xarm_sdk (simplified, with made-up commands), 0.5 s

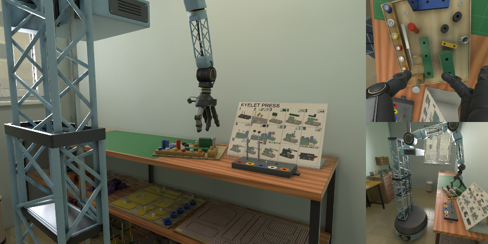R 692 51 136, -8 1 -100, 98 18 -8, 73, tips 0 -50 176, 30 123 158, 0 46 178, -30 123 158. Base. Camera -396 -732 332, 76 64 -12, 65 -76 -1
arm.set_servo_cartesian([691.6, 50.6, 136.3, -175.3, -1.3, 100.2])
arm.set_gripper_position(410)
arm.move_thumb(0.0, -50.3, 176.0)
arm.move_index(30.3, 123.5, 158.2)
arm.move_middle(0.0, 46.4, 177.8)
arm.move_ring(-30.3, 123.5, 158.2)
base.move(0.0, 0.0, 0.0)

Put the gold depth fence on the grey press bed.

arm.set_servo_cartesian([741.6, 137.0, 92.6, -181.4, -0.1, 86.9])
arm.set_gripper_position(407)
arm.move_thumb(0.0, -49.2, 176.0)
arm.move_index(30.3, 124.4, 157.3)
arm.move_middle(0.0, 46.8, 177.9)
arm.move_ring(-30.3, 124.4, 157.3)
